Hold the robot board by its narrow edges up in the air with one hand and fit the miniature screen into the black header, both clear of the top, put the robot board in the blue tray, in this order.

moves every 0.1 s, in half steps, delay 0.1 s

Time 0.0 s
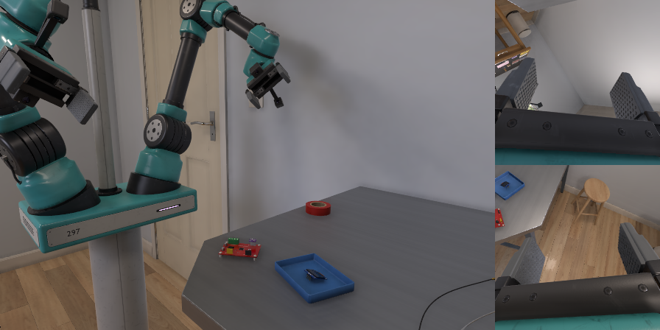C511 R433499365566545440457457421094 L516493467511541410575437480094

hold
R508504497501498502500 L498504494502504496500
R522508492504494502500 L495512482506512491500
R540516487508488502500 L489526464512526482500
R558524482511482502500 L484538445517542471500
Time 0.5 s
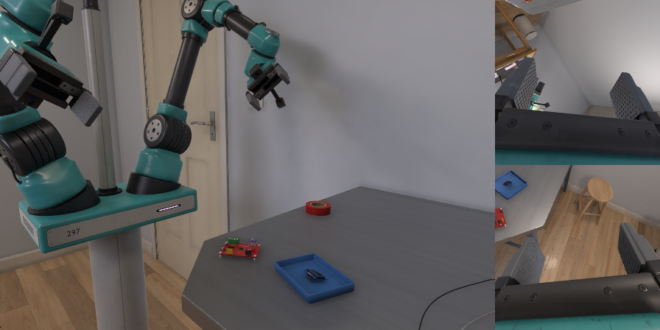C511 R438501364568548445462459417094 L514496463505545411567433470094

R572532477512478504500 L479550427520554462500
R576536477515476504500 L475558415523564455500
R577540478515476504500 L475564411524570450500
R574540480516476501500 L476564412522572451500
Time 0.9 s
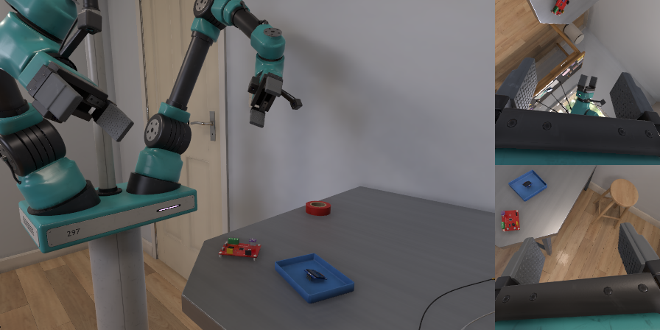C511 R452508360574555460476466409094 L510507447485559421528426439094

R573542479514474500500 L477564411520574452500
R570542481514472500500 L477562411517574451500
R565544484514474500500 L480560414516574453500
R562548484513474498500 L480562412516574453500
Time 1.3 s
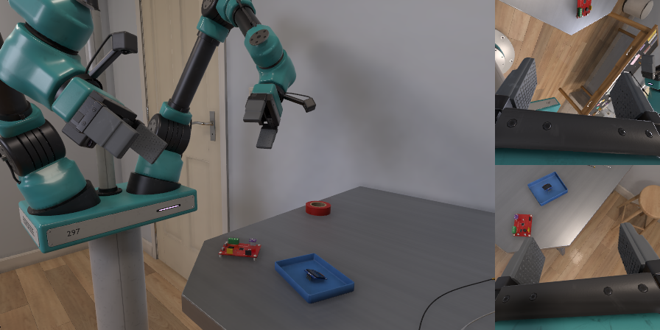C511 R467518356579559482495477403094 L505521428472578444463437432094

R557550485514474495500 L481562413515574455500
R554550487514474495500 L482560415514576456500
R551552489514474495500 L483562412513578455500
R545552491514474495500 L484560414513576455500
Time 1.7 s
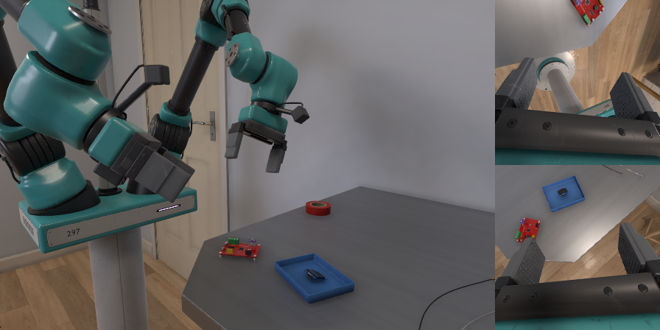C511 R481530353582557507516488402094 L500536406478594473409470470094

R539554490514474495500 L488560419510570459500
R536554492513474494500 L491560431509560464500
R530552494512476492500 L492558447506544474500
R525548497512480492500 L494556463503528483500
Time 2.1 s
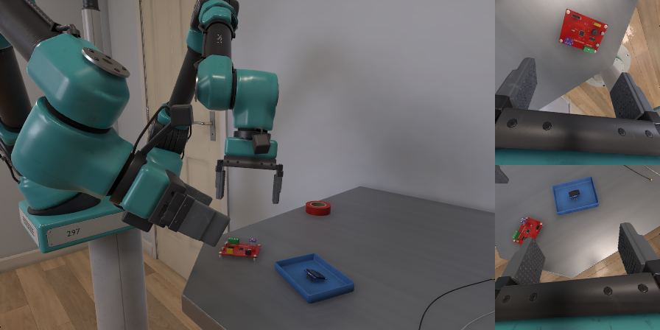C511 R489542351581552528535497406094 L497550390494599487401496514094

R518534497508484494500 L499542481502514492500
R511524498507490495500 L500528493
R504512499 L500514500
hold
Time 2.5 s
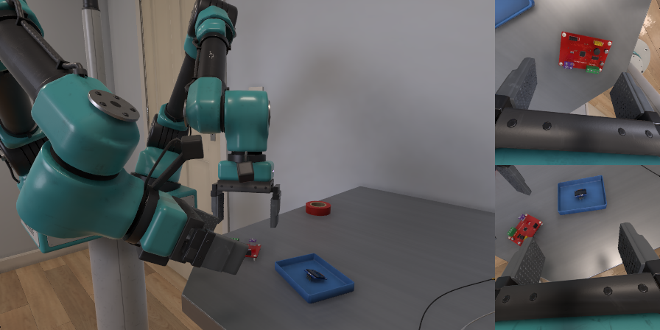C511 R492548351580548537542500409094 L497557388497599488402500521094

hold
R501500502500498500500 L500502500500500500491
L499510498
R500500500500500500500 L495520496
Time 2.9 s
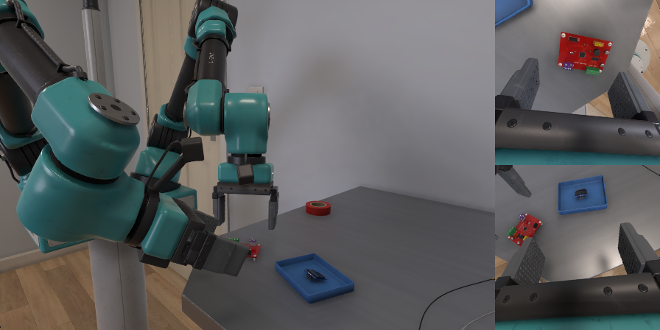C511 R492548351579548538543500410094 L497558388497599488402500520085

L491534494
L490542492
L493540493
L495530496
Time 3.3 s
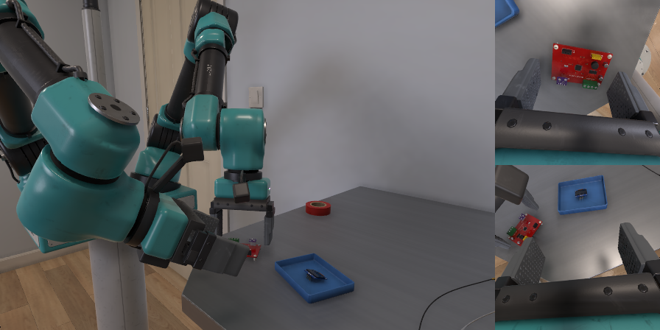C511 R492548351579548538543500410094 L495565387497599488402500521085

L497520499
L500514500
hold
hold
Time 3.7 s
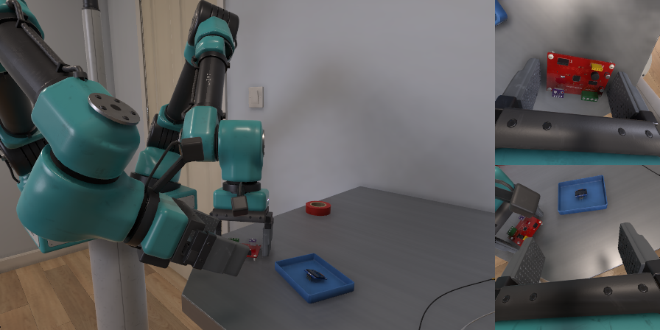C511 R492548351579548538543500410094 L495569386497599489402499520085

hold
hold
L500502500500500500471
hold
hold
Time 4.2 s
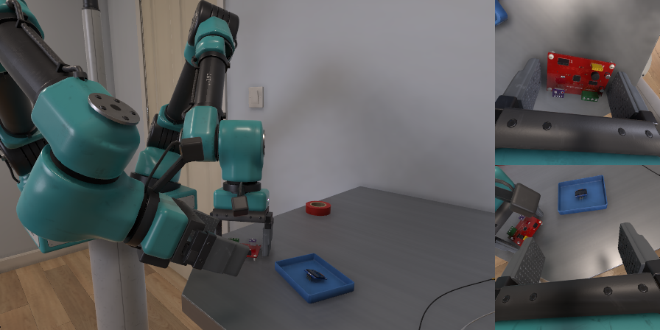C511 R492548351579548538543500410094 L495569386497599488402500520080

hold
hold
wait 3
R500500500500500500460 L500496500
R500500500500500500460 L500488500
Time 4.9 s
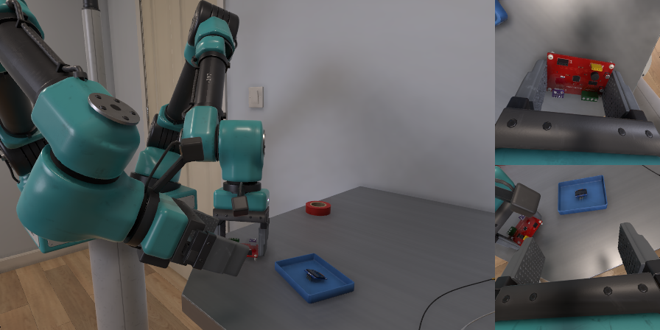C511 R492548351579548538543500410094 L495569386497599488402500520069

R500500500500500500460 L504472499500504500500
R503500501500500500468 L512460496500510500500
R508500502 L530454491500520500500
R518502505 L550450488502532499500
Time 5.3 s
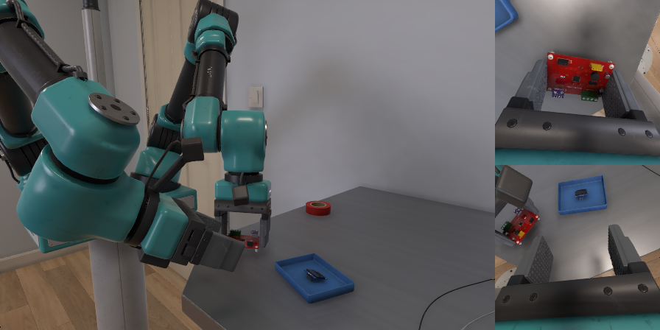C511 R492548351579548538543500410062 L497562386497599489403500526069

R537504511 L572456484502548499500
R556506517 L586464480502558499500
R572508520 L595468476501562502500
R583512525 L595468476500564500500
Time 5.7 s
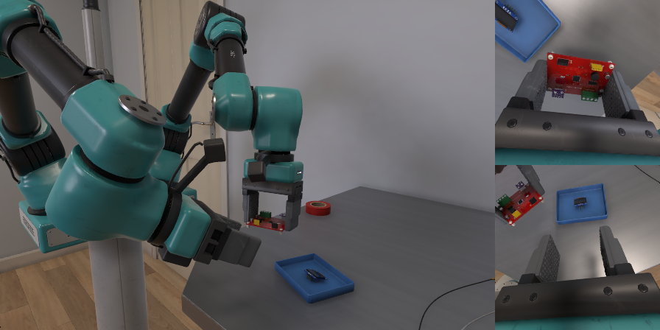C511 R500549353579548538543500410052 L511554383494599491416500555069

R578520524 L588474480500560500500
R565524521 L574478483500550500500
R547528516 L551484486500536500500
R530528511 L530490491500522500500
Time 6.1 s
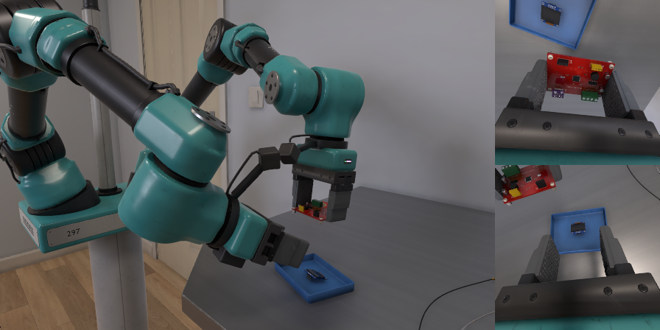C511 R516553359579548538543500410052 L529548378490599495448499585069

R516522506 L515496494500510500500
R508514504
R504506502 L500498500
hold
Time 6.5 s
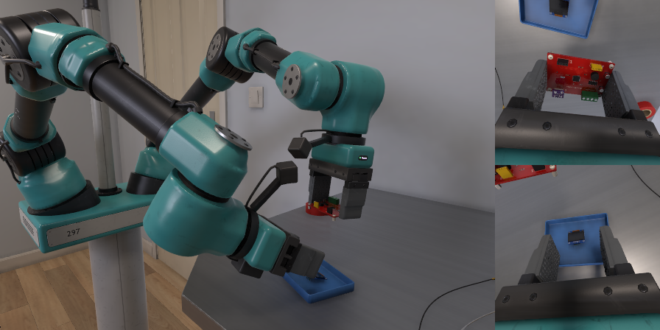C511 R521557360579548538543500410052 L534547377489599496457499590069

R500500500
hold
R500502500500500500483
R502504503
R507508507
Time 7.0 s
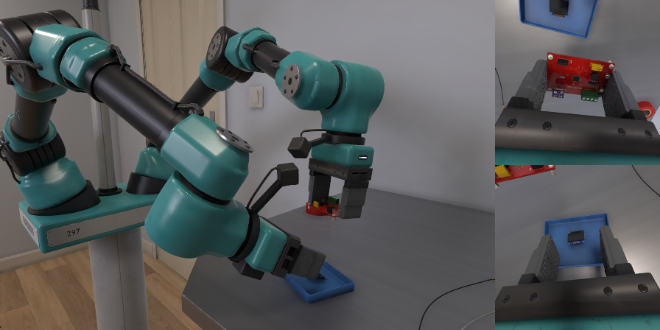C511 R521558361579548538543500410050 L534546377489599496457499590069

R514514513
R516520516
R512522511
R509520506
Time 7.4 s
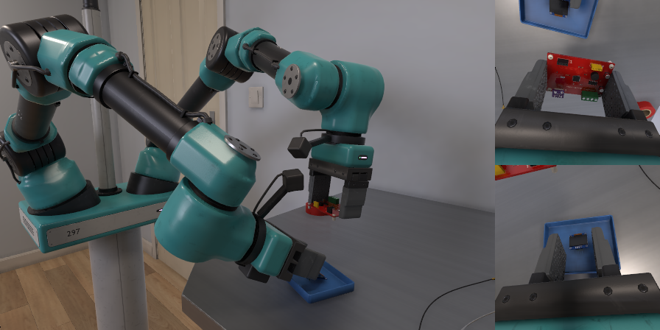C511 R524561363579548538543500410035 L534546377489599496457499590069

R505516504
R504510502
hold
hold
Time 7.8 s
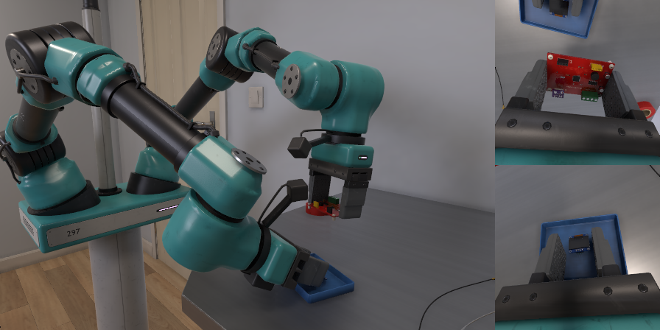C511 R525564364579548538543500410035 L534546377489599496457499590069

hold
R500500500500498500478
hold
R500502500500500500500
hold
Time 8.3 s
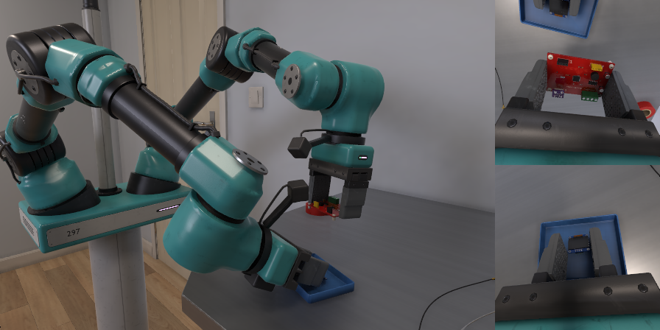C511 R525564364579548538544500410027 L534546377489599496457499590069

hold
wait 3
R500496500
R500490500
R498476501501500497500
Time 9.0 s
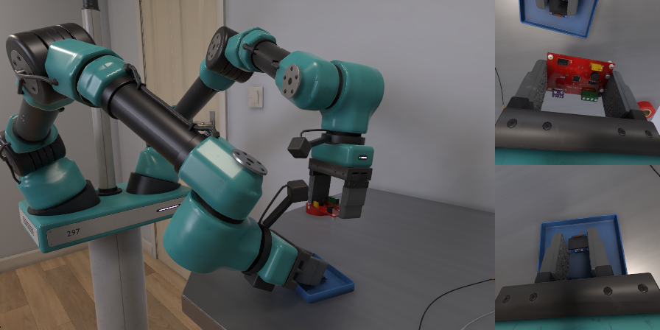C511 R525564364579548538543500410026 L534546377489599496457499590069

R498460504503500493500
R495442506506500488500
R494432509509500482500
R492424513512500475500
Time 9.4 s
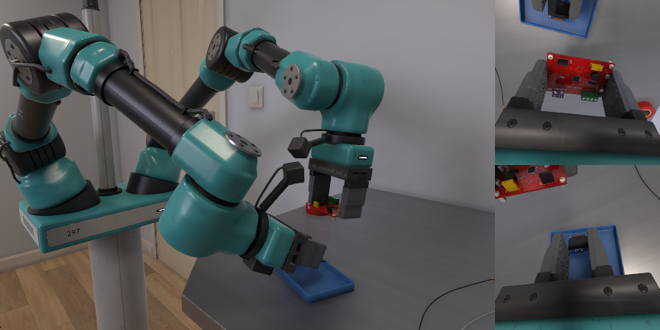C511 R525556365581543539543500410026 L534546377489599496457499590069

R495426518514498471500
R505438518512498475500
R515456519511498480500
R523474518506500488500
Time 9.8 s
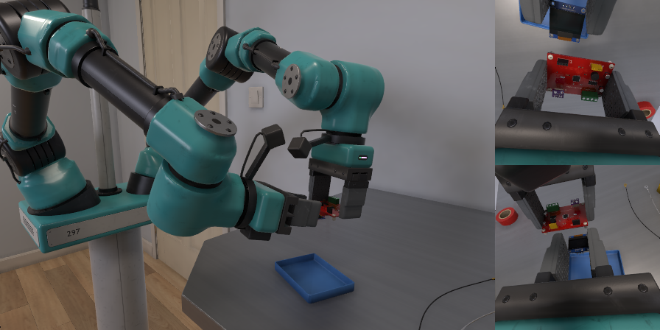C511 R524539369588522543544500410026 L534546377489599496457499590069

R525492515
R518498509501500497500
R511500505
hold
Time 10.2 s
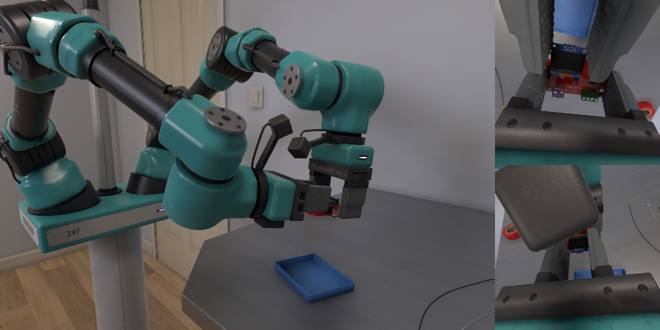C511 R529537372589517543544500410026 L534546377489599496457499590069

hold
hold
R506500501
R511498502501500502500
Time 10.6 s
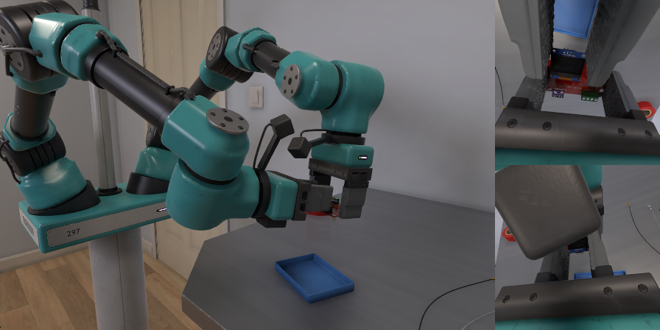C511 R529537372589517543543500410026 L534546377489599496457499590069

R516498506
R519500506
R515502504
R510500500
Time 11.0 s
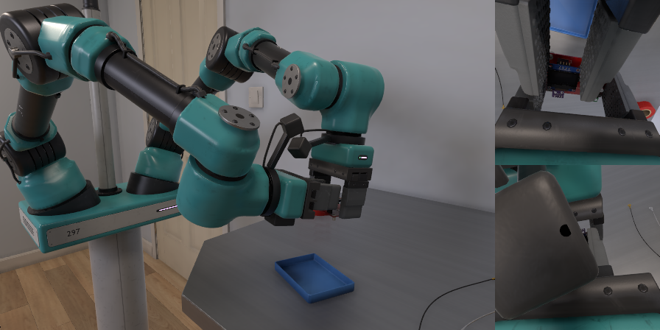C511 R533537373589517543544501410026 L534546377489599496457499590069

hold
hold
hold
R500500500503498501500
R499500498
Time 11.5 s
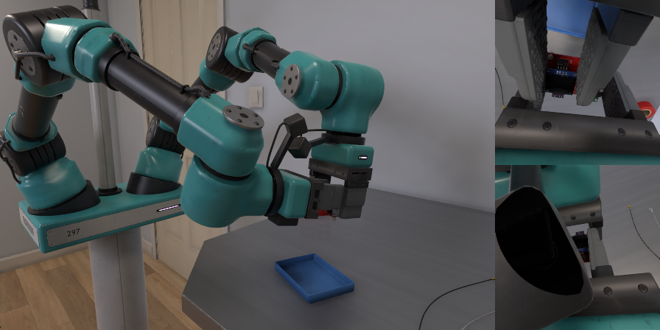C511 R534537373589517543544501410026 L534546377489599496457499590069

R499504498
R500504500
R501504502
R500504500
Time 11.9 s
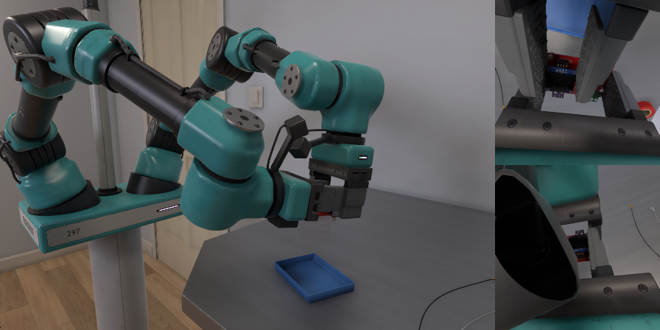C511 R533537373588517544544502410026 L534546377489599496457499590069

R500506500
R500506500
R500508500
R500508500
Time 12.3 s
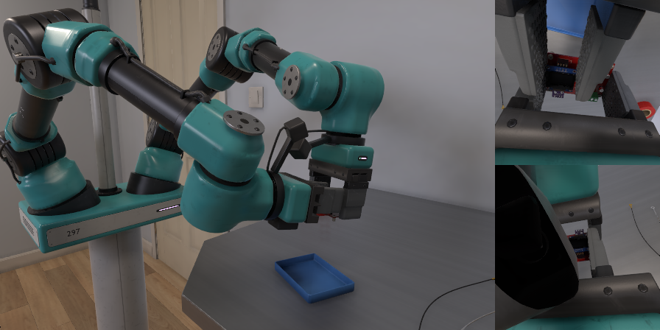C511 R533538373588517544544502410026 L534547377489599496457499590069

R500510500
R500510500
R500510500
R500510500
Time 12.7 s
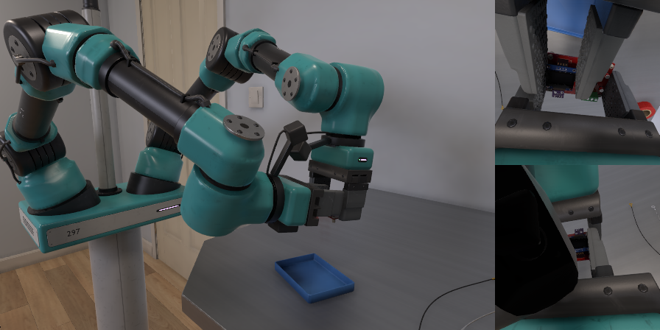C511 R533539373588516544544502410026 L534547377490599496457499590069

R500512500
R500514500
R500512500498500501500
hold
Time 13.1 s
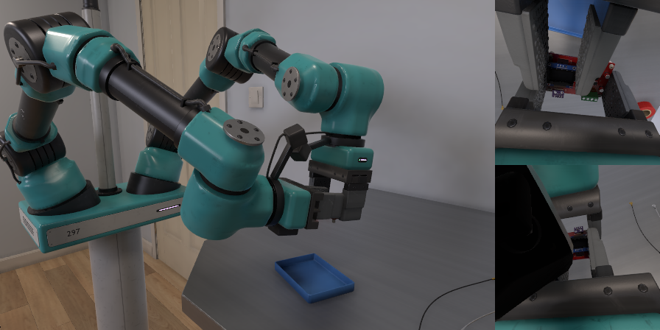C511 R533540373588516544544502410026 L534547377490599496457499590069

hold
R500504500
R500500500
R500498500
R500498500
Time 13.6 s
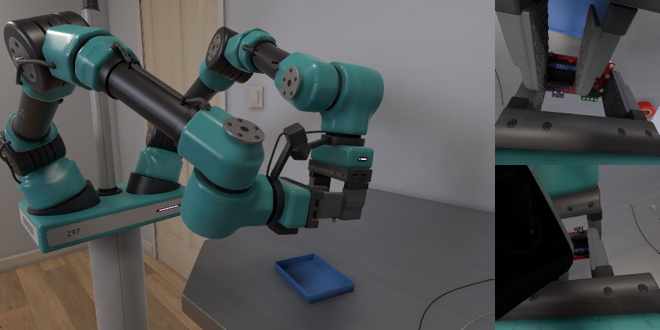C511 R533540373588516544544502410026 L534547377490599496457499590069

R500496500
R500494500
hold
hold
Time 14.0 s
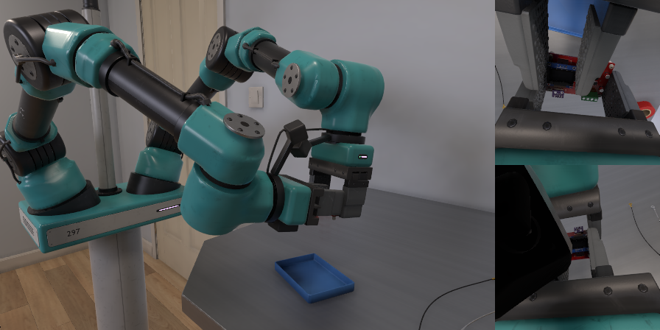C511 R533539373588517544544502410026 L534546377489599495457500590069

hold
R500500500500500500510
R500500500500500500507
hold
hold
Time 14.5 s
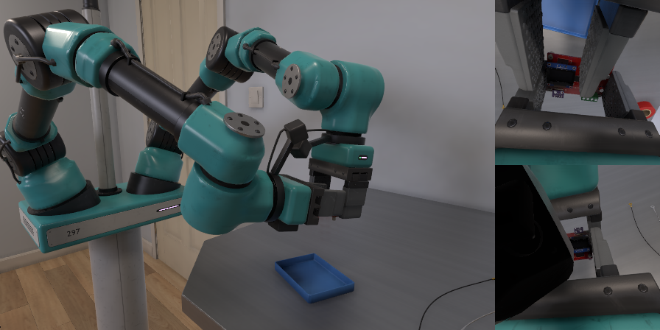C511 R533539373588517544544502410033 L534546377489599496457499590069

hold
R497500499
R491500497
R480496492
R469490487
R455484480 L495504493500502500500
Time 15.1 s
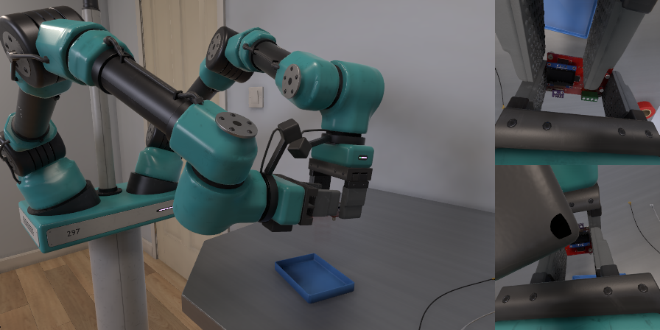C511 R530538372588517544544502410033 L534546377489599496457499590069

R440480476 L490510485
R428476477 L478518472500504500500
R420472480 L470528460500506500500
R413474480 L466538451499508498500
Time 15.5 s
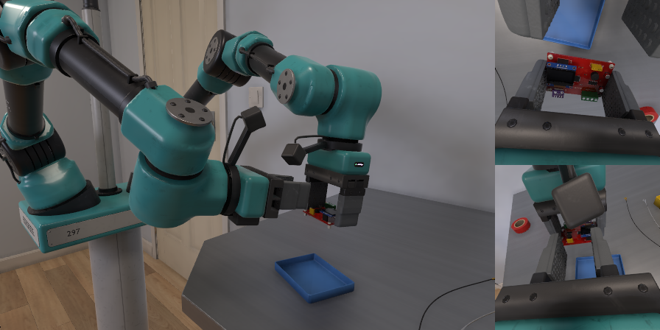C511 R517533367588517544544502410033 L530549372489599496459499591069

R413474483 L466542451499508498500
R413472483 L470540460500506500500
R413474483 L482538474500504500500
R421476484 L492528488
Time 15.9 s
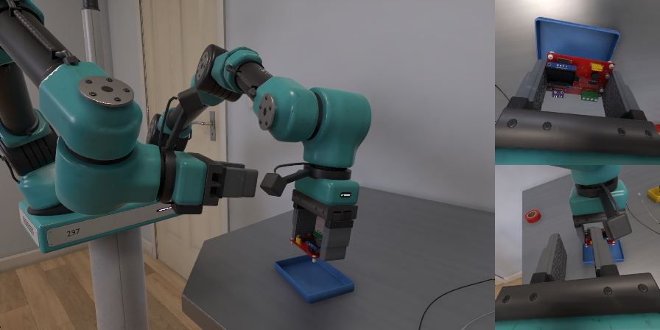C511 R497527362588517544544502410033 L524558363489599496464499593069

R435480487 L498518497
R453486491 L500508500
R469492494
hold
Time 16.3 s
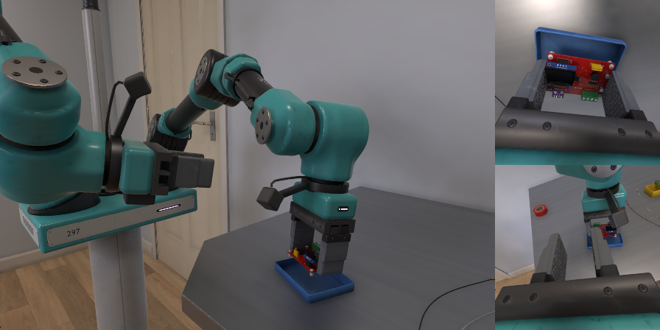C511 R484524360588517544544502410033 L523562362489599496464500593069

R497498499
hold
hold
L502506499
L503512501500498500500
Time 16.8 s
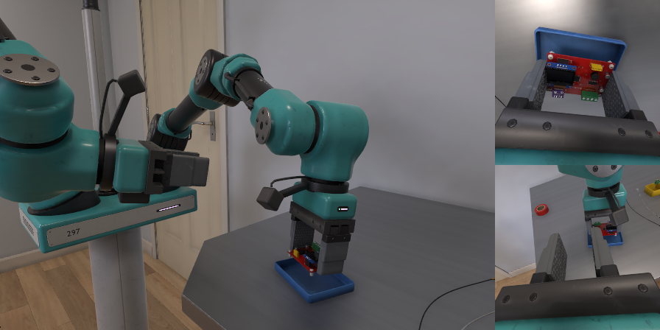C511 R484523359588517544544502410033 L523562362489599496464500593069

L501520502
L501522502500498500500
L500522500
L500518500
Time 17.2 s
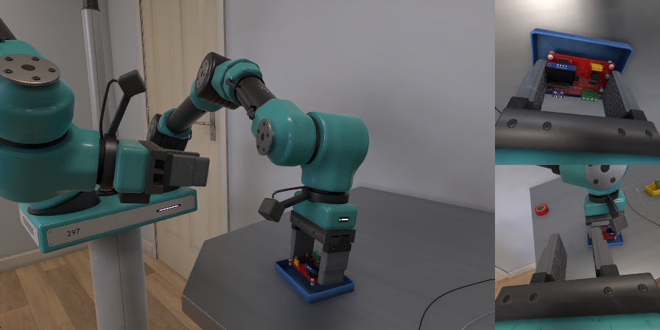C511 R484523359588517544544502410033 L523566362489599496463500593069

L500512500
L500506500
L500504500
hold
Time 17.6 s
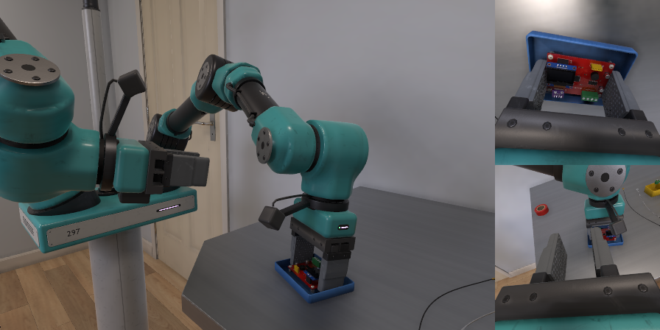C511 R484523359588517544544502410033 L523568362489599496463500593069

L500500500
hold
L500500500500500500510
L500500500500500500504
hold
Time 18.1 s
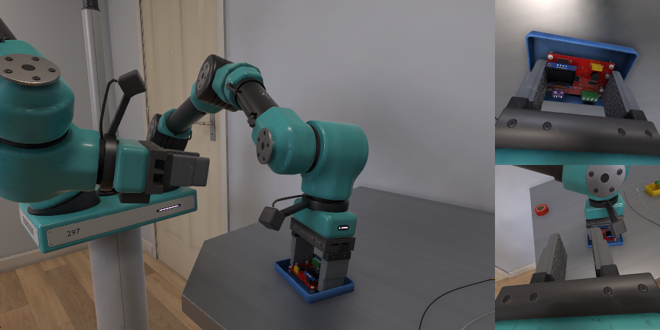C511 R484523359588517544544502410033 L523568362489599496463500593076

hold
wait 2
L500494500
L500486500
L500474500
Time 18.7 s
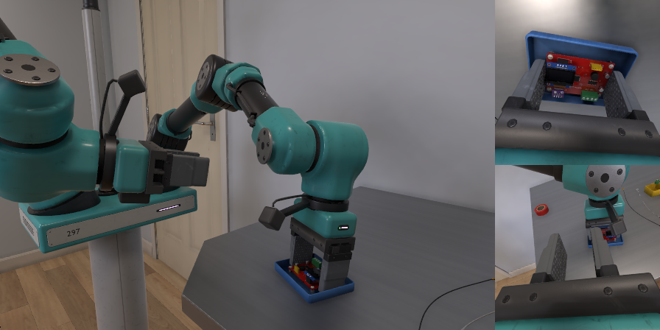C511 R484523359588517544544502410033 L523568362489599496463500593073

L499462503
L497452514493500497500
L497448527487500495500
L497446541480500489500
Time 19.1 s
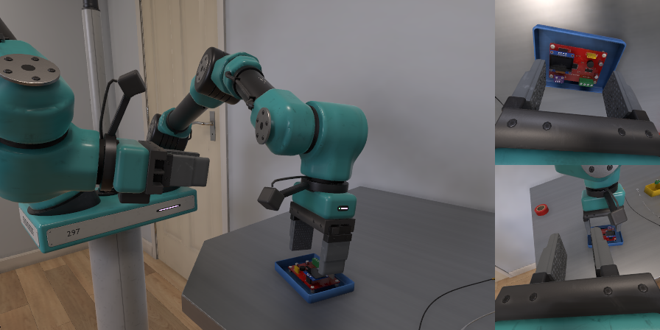C511 R484523359588517544544502410033 L523560363490599494463502593073

L495450552476500487500
L495450559474500487500
L495454557474500487500
L495464545479500488500
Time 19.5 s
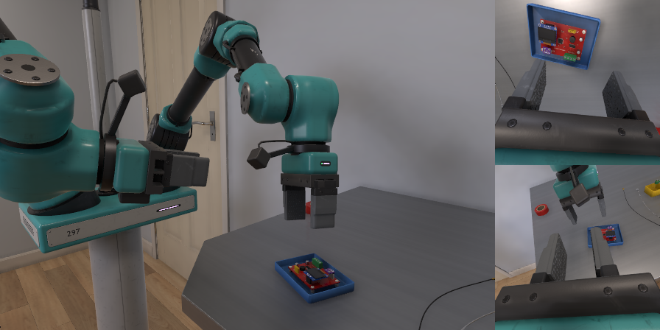C511 R484523359588517544544502410033 L522549374499597477464521591073

L496476529487500492500
L497488514493500497500
hold
hold
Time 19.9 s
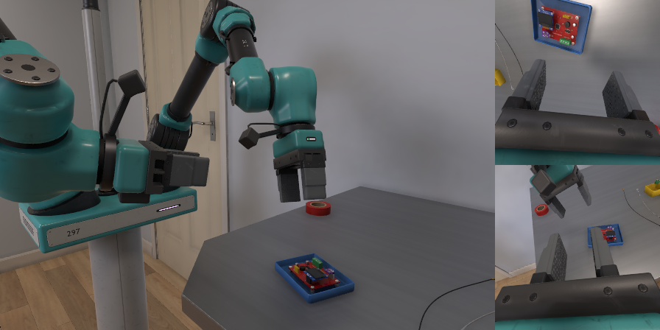C511 R484523359588517544544502410033 L521543381505594466465534588073

hold
hold
hold
hold
